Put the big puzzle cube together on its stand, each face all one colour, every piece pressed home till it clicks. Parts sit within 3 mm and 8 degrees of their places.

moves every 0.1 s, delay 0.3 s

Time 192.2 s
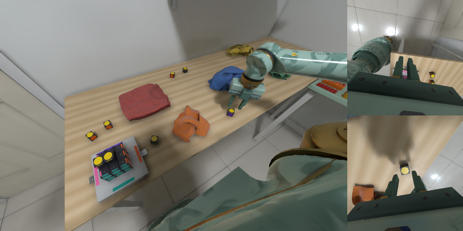C551 R563602342500600500594500467036e620535296 L399572244500600500456500590012e370542182 E470552

R501510501
R501520502499501500500
R500521501
R500517500
R500511499
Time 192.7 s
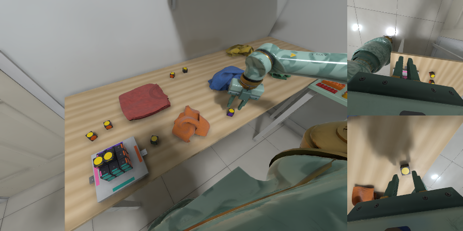C551 R564605343500600500594500466036e619536298 L399572244500600500456500590012e370542182 E470552

R500505500
R500501500
hold
hold
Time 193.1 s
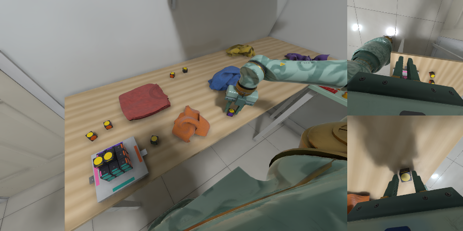C551 R564612343500600499594499466036e618537299 L399572244500600500456500590012e370542182 E470552

hold
R500500500
R500500500500500500464
hold
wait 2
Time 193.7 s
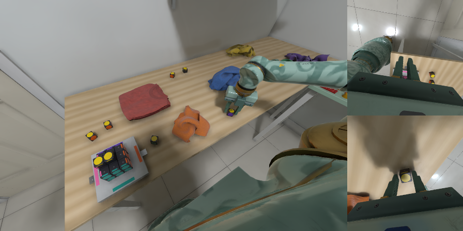C551 R564612343500600499594499466034e618537299 L399572244500600500456500590012e370542182 E470552

R500497499
R497482498500497500500
R492467496500491500500
R477463489500475500500
R462467482500459500500
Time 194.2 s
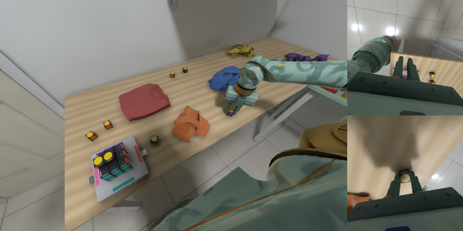C551 R563611342500600499594499466026e619536298 L399572244500600500456500590012e370542182 E470552

R454474479500452500500
R450480478500450500500
R447485477500450500500e467517540
R446489476499450500500e460513542
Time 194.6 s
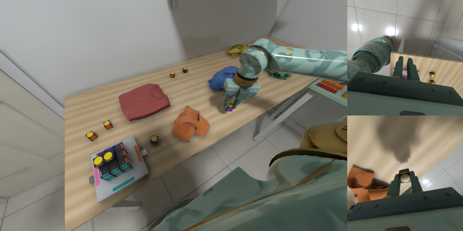C551 R551596337500600500599500511026e615538304 L399572244500600500456500590012e370542182 E470552

R446492477499450500500
R447494476499451501500
R447494476500452501500
R446494476500452500500
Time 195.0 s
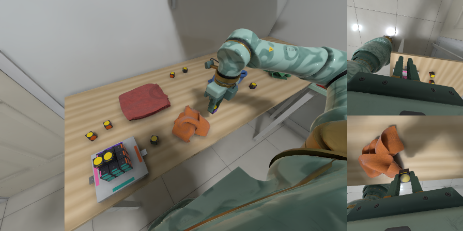C551 R528589326500600500563500578026e597545322 L399571243500600500456500590012e370542182 E470552

R445494477499451500500
R446494476499451501500
R445494475499450501500
R445494476500451501500
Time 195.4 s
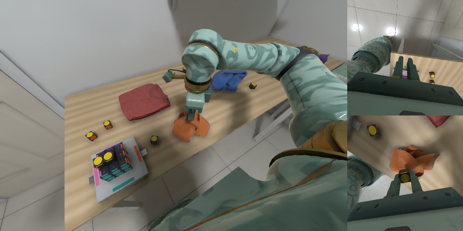C551 R504587315501600500493500600026e570544335 L399571243500600500456500590012e370542182 E470552

R445493477500451501500
R445493476499450501500
R445494476499451501500
R445494476499451501500e444486482
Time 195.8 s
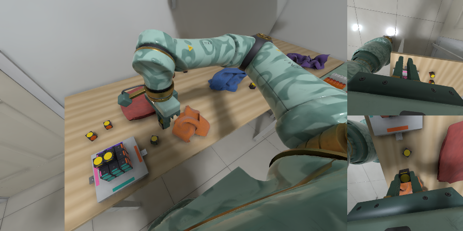C551 R480584304501600500426500567026e541537337 L399571243500600500456500590012e370542182 E470552

R444495476500450501500e446487477
R447498477500453501500e451488474
R461506483500462501500e466496480
R478512491499474501500
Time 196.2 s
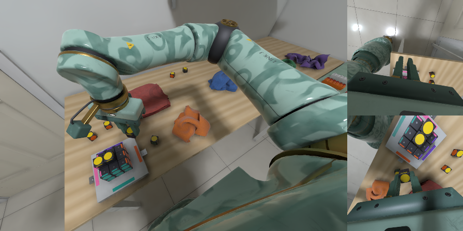C551 R456581293501600500400501497026e516530329 L399571243500600500456500590012e370541182 E470552

R491509497499487501500
R498503500500496501500
R500500500
hold
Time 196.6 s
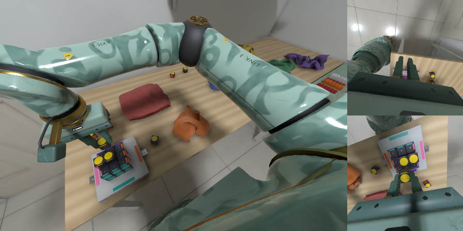C551 R442584286501600500414501449026e506529322 L399572243500600500456500590012e370542182 E470552

hold
hold
hold
hold
R501500500
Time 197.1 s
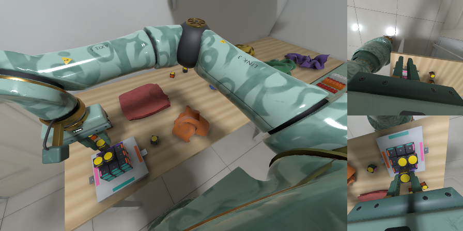C551 R442585286501600500415501448026e506529322 L399572243500600500456500590012e370542182 E470552

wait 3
R501504499500501501500
R501509499
R501513499
R502516498
R501513497
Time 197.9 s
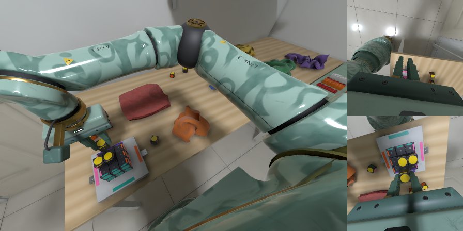C551 R442586286500600500414500449026e506531323 L399572243500600500456500590012e370542182 E470552

R501508498
R501508499
R501509500
R501512500
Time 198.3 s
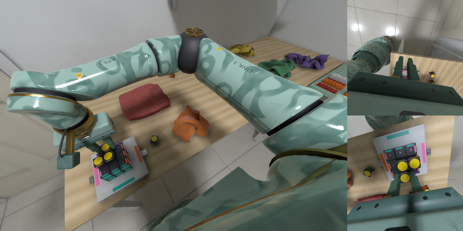C551 R442592286500600500414500449026e506534323 L399572243500600500456500590012e370542182 E470552

R501516500
R501517500
R501518500
hold
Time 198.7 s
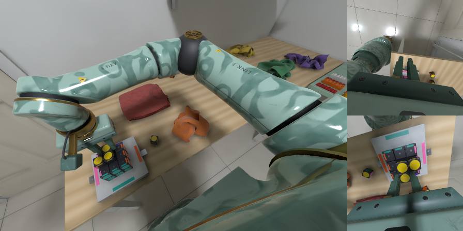C551 R442593286499600500414499449026e505535323 L399572244500600500456500590012e370542183 E470552

R501517500
R501512500
R501507500
R501506500
hold
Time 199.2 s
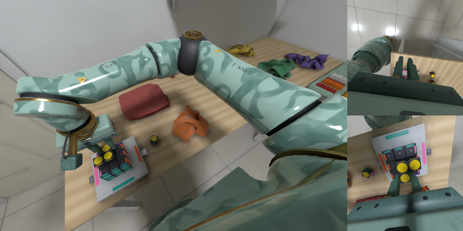C551 R442593286499600500414499449026e505535323 L399572244500600500456500590012e370542183 E470552

R501505500500500500500
hold
R501505500500500500510
hold
hold
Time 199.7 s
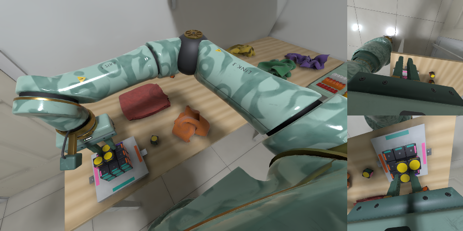C551 R442593286500600500414500449026e506534323 L399571243500600500456500590012e370542182 E470552

hold
R500498499
R500491499
R501481500
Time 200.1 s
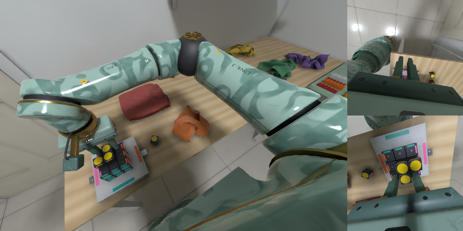C551 R442595286500600500414500449036e506535323 L399571243500600500456500590012e370542182 E470552

R501469500
R501463500e501480498
R500473500
R500489499
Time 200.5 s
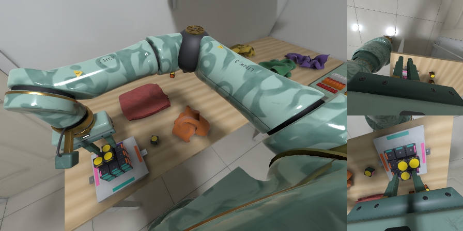C551 R442587286500600500414500449036e506530323 L399571243500600500456500590012e370542182 E470552

hold
hold
hold
hold
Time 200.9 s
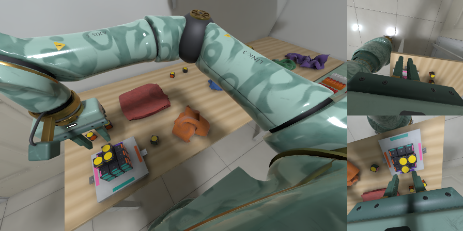C551 R442579286500600500414500449036e506526322 L399571243500600500456500590012e370542182 E470552

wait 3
R516502509500510500500
R533504519499520500500
R544505526498526500500
R549505529498530499500
R551506530497532499500e557516520
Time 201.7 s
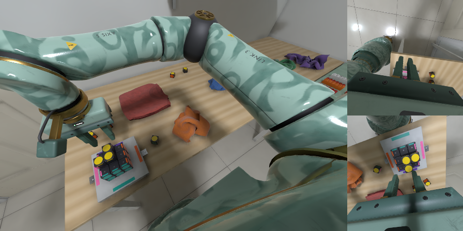C551 R449580290499600499407499462036e513528327 L399571243500600500456500590012e370542182 E470552

R552506530497532499500e561517516
R552506530498532500500e563514510
R552506530498532500500e566512504
R551505530498532500500e564511497
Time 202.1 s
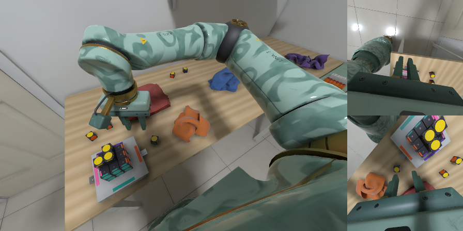C551 R470583303498600495400499508036e538534336 L399572243500600500456500590012e370542182 E470552

R551506530498532500500
R552506531498532500500
R551506531498531500500
R551505531499532501500
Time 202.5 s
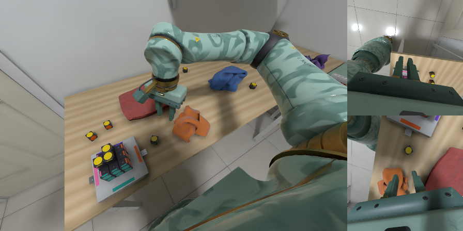C551 R493586317494600494416499554036e567539336 L399571243500600500456500590012e370542182 E470552

R550505530499532501500
R550505531499532501500
R550505532500531501500
R550506532500531501500
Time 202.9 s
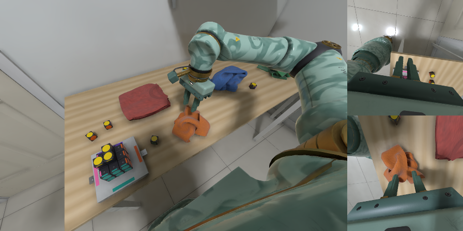C551 R515588332490599495451500587036e593541325 L399571243500600500456500590012e370542182 E470552

R551505532500532502500
R551505532500532502500
R550505532501531502500
R550505532501531501500
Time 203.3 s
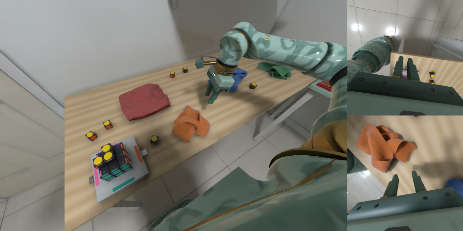C551 R537591347485599500498500600036e610540311 L399571243500600500456500590012e370542182 E470552

R551505533501532501500
R550505533502531502500
R551505533502532502500
R551506533502532501500
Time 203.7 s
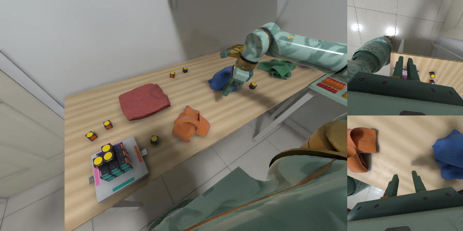C551 R560594361485599507545501589036e617538302 L399571243500600500456500590012e370542182 E470552

R552506534502532501500
R551505533502531501500
R551505533502531500500
R551506533502532500500
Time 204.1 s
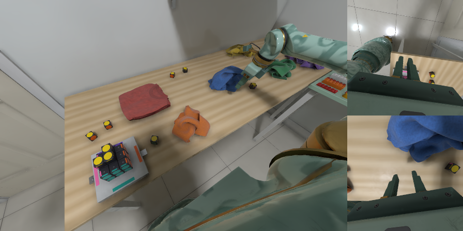C551 R583596376488598516582501557036e618537300 L399571243500600500456500590012e370542182 E470552

R548508531503530500500
R537510524503524499500
R522511515501516499500
R510508507501508499500
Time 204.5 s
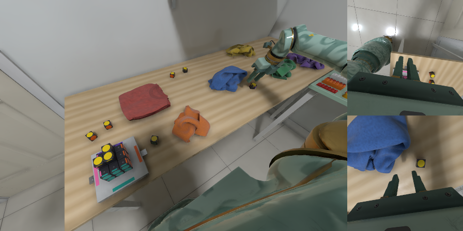C551 R605599390496597522599501513036e614540305 L399571243500600500456500590012e370542182 E470552

hold
hold
R499499500500500500500
hold
